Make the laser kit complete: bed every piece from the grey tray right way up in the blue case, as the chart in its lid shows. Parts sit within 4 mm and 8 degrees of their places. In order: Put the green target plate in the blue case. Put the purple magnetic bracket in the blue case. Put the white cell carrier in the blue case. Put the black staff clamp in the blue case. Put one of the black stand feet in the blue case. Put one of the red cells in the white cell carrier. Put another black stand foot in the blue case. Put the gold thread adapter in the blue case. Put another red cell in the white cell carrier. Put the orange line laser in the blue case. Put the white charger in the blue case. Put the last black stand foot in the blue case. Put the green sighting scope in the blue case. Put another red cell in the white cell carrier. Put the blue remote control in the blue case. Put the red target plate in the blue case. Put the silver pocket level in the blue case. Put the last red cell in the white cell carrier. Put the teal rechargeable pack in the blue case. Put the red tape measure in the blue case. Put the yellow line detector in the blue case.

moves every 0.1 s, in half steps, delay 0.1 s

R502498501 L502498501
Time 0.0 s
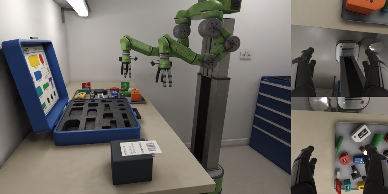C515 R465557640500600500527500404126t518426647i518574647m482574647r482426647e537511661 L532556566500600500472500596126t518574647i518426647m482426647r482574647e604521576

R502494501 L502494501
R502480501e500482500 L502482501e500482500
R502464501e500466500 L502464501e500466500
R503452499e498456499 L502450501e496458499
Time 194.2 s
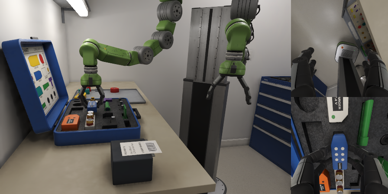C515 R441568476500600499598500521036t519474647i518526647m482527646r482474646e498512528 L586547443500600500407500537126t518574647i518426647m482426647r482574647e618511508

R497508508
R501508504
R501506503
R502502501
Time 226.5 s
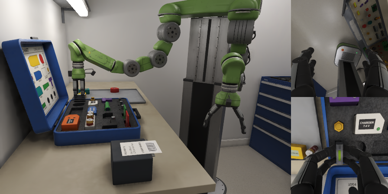C515 R412568520499600501522501402012t519486646i518514647m482514646r482486646e481532543 L586577443500600500407500537126t518574647i518426647m482426647r482574647e618541508

R502496501
R502498501
R501502504
R501506509500498500500
R502506507
R501506503e499498502
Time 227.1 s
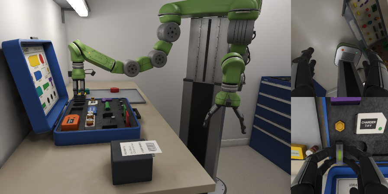C515 R412570521500600501522501403012t519486646i518514647m482514646r482486646e481532544 L586577443500600500407500537126t518574647i518426647m482426647r482574647e618541508

R502504501e500496500
R504502501e500500500
hold
R502498501
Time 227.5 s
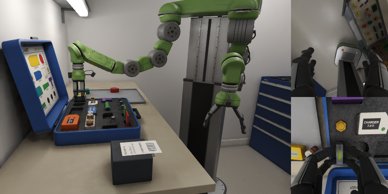C515 R412571521500600501523501403012t519486646i518514647m482514646r482486646e481532544 L586577443500600500407500537126t518574647i518426647m482426647r482574647e618541508

hold
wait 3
R503500499
R503504499
R503506499
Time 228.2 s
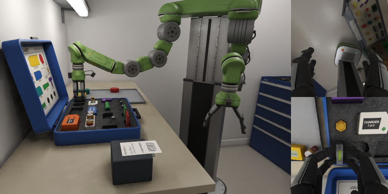C515 R411571521500600501522501403012t519486646i518514647m482514646r482486646e481532544 L586577443500600500407500537126t518574647i518426647m482426647r482574647e618541508

R502508501
R502508501
R502506501
R502506501
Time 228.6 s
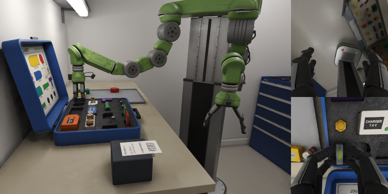C515 R411574521500600501523501403012t519486646i518514647m482514646r482486646e482534544 L586577443500600500407500537126t518574647i518426647m482426647r482574647e618541508

R504506501
hold
hold
R502502501t500508497i500487495m500489496r500511496
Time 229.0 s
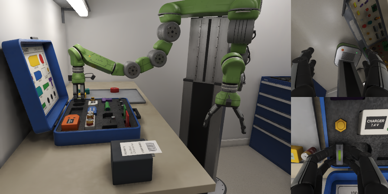C515 R411575521500600501523501403012t519486646i518514647m482514646r482486646e482534544 L586577443500600500407500537126t518574647i518426647m482426647r482574647e618541508

R502504501t500501500i500499500m500499500r500501500
R502502501t500499500i500501500m500501500r500499500
R502500501t500499500i500502501m500502500r500499500
R502498501t500498499i500503500m500502499r500499499
